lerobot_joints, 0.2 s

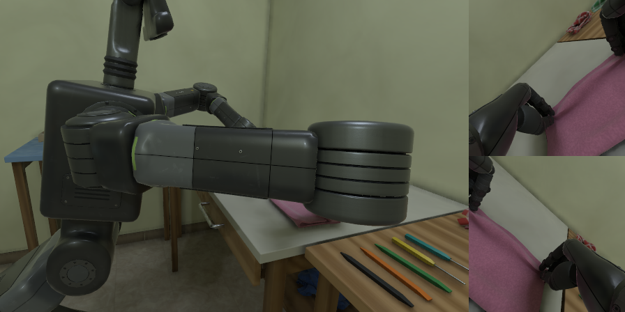R joints 106 41 -105 118 36 -62 83, 548 -93 830, 23 5 -97, 95 21 23, 0, tips 15 40 124, 23 52 126, 2 49 126, -12 47 121, -28 49 110. L joints 112 42 -113 122 36 -64 92, 538 118 831, 23 -3 -97, -96 12 -23, 0, tips 14 -38 124, 22 -50 125, 4 -51 125, -12 -47 121, -28 -49 109. Torso joints 173. Base. Camera 136 -632 1139, 27 93 -26, 96 -27 4
{"right_j1.pos": 105.6, "right_j2.pos": 41.0, "right_j3.pos": -105.4, "right_j4.pos": 118.3, "right_j5.pos": 36.3, "right_j6.pos": -62.5, "right_j7.pos": 83.3, "right_grip.pos": 0, "right_thumb_x.pos": 14.8, "right_thumb_y.pos": 40.4, "right_thumb_z.pos": 123.8, "right_index_x.pos": 22.8, "right_index_y.pos": 52.5, "right_index_z.pos": 126.3, "right_middle_x.pos": 2.3, "right_middle_y.pos": 48.6, "right_middle_z.pos": 125.6, "right_ring_x.pos": -12.3, "right_ring_y.pos": 47.2, "right_ring_z.pos": 121.5, "right_little_x.pos": -27.9, "right_little_y.pos": 49.1, "right_little_z.pos": 109.7, "left_j1.pos": 112.0, "left_j2.pos": 42.1, "left_j3.pos": -112.9, "left_j4.pos": 121.7, "left_j5.pos": 35.8, "left_j6.pos": -64.4, "left_j7.pos": 91.7, "left_grip.pos": 0, "left_thumb_x.pos": 13.8, "left_thumb_y.pos": -38.0, "left_thumb_z.pos": 124.4, "left_index_x.pos": 21.6, "left_index_y.pos": -49.5, "left_index_z.pos": 125.4, "left_middle_x.pos": 4.3, "left_middle_y.pos": -51.0, "left_middle_z.pos": 125.3, "left_ring_x.pos": -12.4, "left_ring_y.pos": -47.2, "left_ring_z.pos": 121.2, "left_little_x.pos": -27.9, "left_little_y.pos": -48.6, "left_little_z.pos": 108.7, "t1.pos": 172.8, "forward.pos": 0.0, "left.pos": 0.0, "turn_left.pos": 0.0}

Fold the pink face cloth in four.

{"right_j1.pos": 106.2, "right_j2.pos": 40.2, "right_j3.pos": -105.5, "right_j4.pos": 116.8, "right_j5.pos": 39.1, "right_j6.pos": -62.2, "right_j7.pos": 81.6, "right_grip.pos": 0, "right_thumb_x.pos": 16.8, "right_thumb_y.pos": 51.4, "right_thumb_z.pos": 117.8, "right_index_x.pos": 20.8, "right_index_y.pos": 48.5, "right_index_z.pos": 123.3, "right_middle_x.pos": 3.3, "right_middle_y.pos": 51.6, "right_middle_z.pos": 123.6, "right_ring_x.pos": -13.3, "right_ring_y.pos": 55.2, "right_ring_z.pos": 122.5, "right_little_x.pos": -29.0, "right_little_y.pos": 55.1, "right_little_z.pos": 109.7, "left_j1.pos": 113.2, "left_j2.pos": 41.2, "left_j3.pos": -113.8, "left_j4.pos": 120.1, "left_j5.pos": 38.8, "left_j6.pos": -63.1, "left_j7.pos": 90.7, "left_grip.pos": 0, "left_thumb_x.pos": 16.8, "left_thumb_y.pos": -51.0, "left_thumb_z.pos": 118.4, "left_index_x.pos": 20.6, "left_index_y.pos": -46.5, "left_index_z.pos": 123.4, "left_middle_x.pos": 4.3, "left_middle_y.pos": -53.0, "left_middle_z.pos": 124.3, "left_ring_x.pos": -13.4, "left_ring_y.pos": -55.2, "left_ring_z.pos": 122.2, "left_little_x.pos": -28.9, "left_little_y.pos": -56.6, "left_little_z.pos": 109.7, "t1.pos": 173.4, "forward.pos": 0.0, "left.pos": 0.0, "turn_left.pos": 0.0}
